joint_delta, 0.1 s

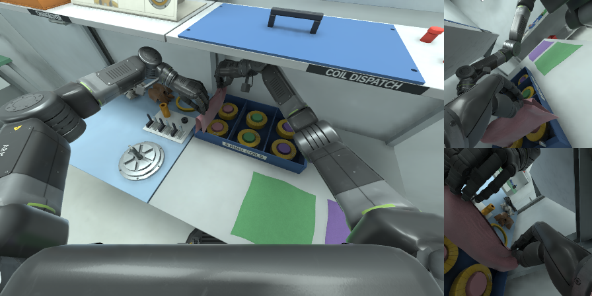R joints 66 9 -38 57 71 -56 -54, 676 9 182, 38 24 -89, 27 90 35, 0, tips 16 39 123, 22 50 126, 4 47 125, -12 47 122, -27 49 109. L joints 85 32 -86 64 143 -78 -93, 513 79 181, -4 -38 -92, 41 84 -37, 0, tips 15 -44 122, 21 -57 125, 4 -52 125, -12 -50 122, -28 -51 109. Torso joints 297. Base. Head 0 54. Camera 85 1 575, 55 0 -84, 0 -100 0

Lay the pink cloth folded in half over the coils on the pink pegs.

R533472511405524511426500t509549465i495467480m502486491r500500500l500500500 L490453534411477458483500t509456466i498528485m501514492r500500500l500499500 B500500500 E500500
